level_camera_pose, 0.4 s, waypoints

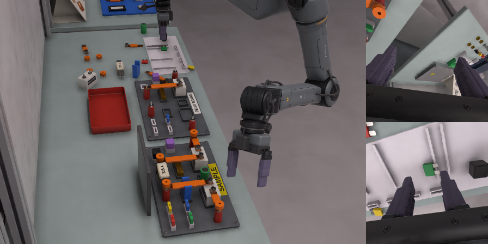R -53 1007 1963, 0 100 0, -12 0 99, 43. L 209 861 873, -7 86 -51, 67 -34 -66, 94. Base. Camera 1098, 3 61 79, 100 -5 0
R487752741500600500488500599043 L552715468493586449567466434094 B500500500

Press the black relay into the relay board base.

R488758766500600500491500600043
